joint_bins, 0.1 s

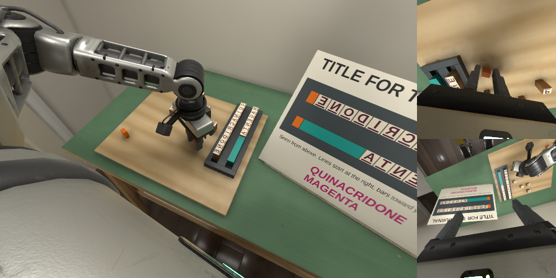R joints 142 0 -112 64 -35 98 -123, 402 28 463, 0 0 -100, 0 100 0, 110. L joints 72 61 -96 117 71 -75 37, 362 242 42, 0 0 -100, 39 92 0, 28. Torso joints 431. Base. Head 32 53. Camera 103 39 496, 51 31 -80, 52 -85 0

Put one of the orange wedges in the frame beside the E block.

128 128 128 128 128 128 128 255 128 128 128 128 128 128 128 23 128 128 128 128 128 128
